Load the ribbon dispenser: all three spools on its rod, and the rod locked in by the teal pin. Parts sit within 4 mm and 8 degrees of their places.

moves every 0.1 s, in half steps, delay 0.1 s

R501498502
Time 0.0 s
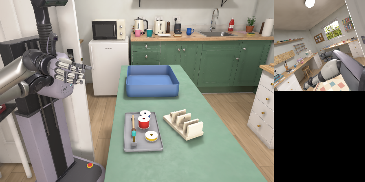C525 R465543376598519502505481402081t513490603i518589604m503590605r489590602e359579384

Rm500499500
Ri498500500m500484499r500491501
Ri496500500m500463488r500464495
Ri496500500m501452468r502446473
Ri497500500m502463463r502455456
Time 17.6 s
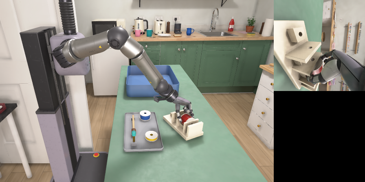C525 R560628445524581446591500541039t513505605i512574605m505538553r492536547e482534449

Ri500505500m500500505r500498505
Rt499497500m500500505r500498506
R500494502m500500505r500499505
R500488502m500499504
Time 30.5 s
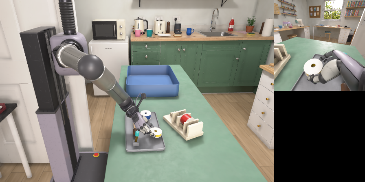C525 R519635430572569498500497400035t513507605i512570605m505538553r492535548e459552414

R517460504474470523500
R521462505472468524500e492468500
R525464506472470524500
R527464507471470526500
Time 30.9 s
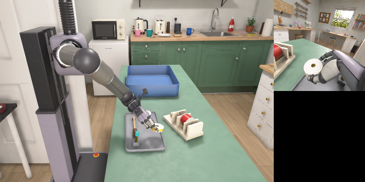C525 R521629430564577499515486402035t513507605i512570605m505538553r492536547e457546414

R529464507471470526500
R531466508470468524500
R533466508470468524500
R535468508470468524500
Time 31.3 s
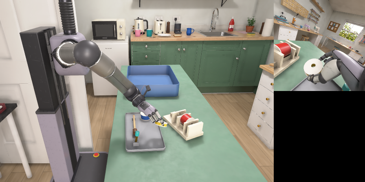C525 R526622431551586495538472412035t513507605i512570605m505538553r492536547e458540416

R537468509470470524500
R537470509470470522500
R537470509470470522500
R537472509468470521500
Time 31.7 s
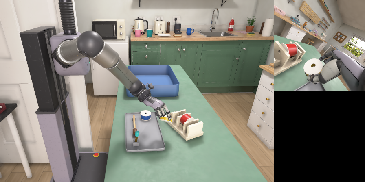C525 R532618432541590487558464427035t513507605i512569605m505538553r492536547e461533421

R539472509468470521500
R538474511466470521500
R541474510466470521500e520474538
R540474512466470521500e520478538
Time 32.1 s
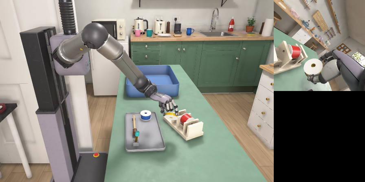C525 R539613433532592476574460446034t513507605i512569605m505538553r492536547e465527427

R541476510466470521500
R540478512467470519500t499516499
R538482511467472519500
R538484511467472519500
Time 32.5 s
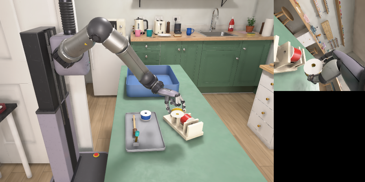C525 R546609434527589463587461469034t513507605i512569605m505538553r492536547e468523434

R538484511467472519500
R538486511465470518500
R536488511465470518500
R535492510463472518500
